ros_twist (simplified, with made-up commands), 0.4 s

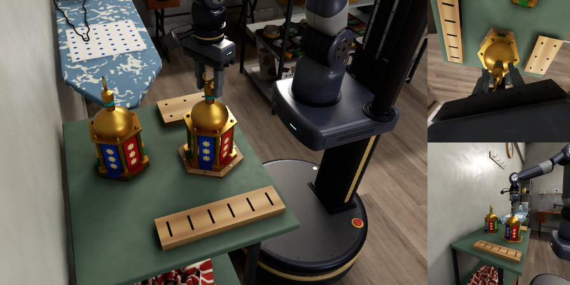R 445 112 220, -1 1 -100, 46 -89 -1, 42. Base. Camera 671 752 683, -25 -68 -68, -94 34 0

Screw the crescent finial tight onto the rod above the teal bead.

twist: {linear: {x: 0.000, y: 0.002, z: 0.000}, angular: {x: 0.03, y: -0.02, z: 1.80}}
gripper: {position: 0.042}
cmd_vel: {linear: {x: 0.000, y: 0.000}, angular: {z: 0.000}}
